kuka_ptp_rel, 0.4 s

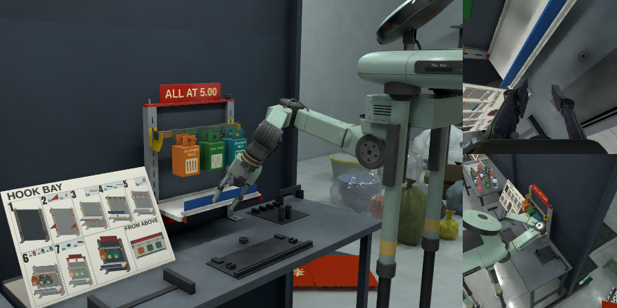R joints 3 103 -86 128 -108 91 -4, 515 385 165, 48 23 -85, -63 -59 -51, 44. Torso joints 618. Base. Camera -479 1303 575, 71 -67 -19, -69 -73 0

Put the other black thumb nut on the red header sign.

PTP_REL {A1 17.88, A2 -11.28, A3 4.06, A4 6.78, A5 1.48, A6 -5.98, A7 16.77}
